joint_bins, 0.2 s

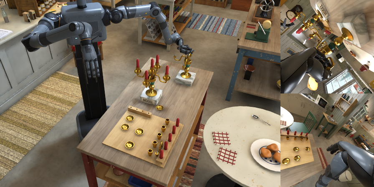R joints 79 44 -46 90 -124 92 -128, 606 -26 424, 0 0 -100, 100 0 0, 96, tips 17 -13 122, 29 106 123, 6 107 125, -18 107 121. L joints 13 98 -110 76 96 93 -67, 260 775 210, 76 65 -2, -65 76 1, 9, tips 17 -34 123, 25 -61 124, 6 -58 124, -14 -43 56. Torso joints 793. Base. Camera 1802 -135 1205, -74 23 -63, 30 95 0

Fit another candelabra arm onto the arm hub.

128 128 128 128 128 128 128 255 128 128 128 128 128 128 128 128 128 128 128 128 128 127 129 130 131 127 126 0 128 128 128 128 128 128 128 128 128 128 128 128 128 128 128 128
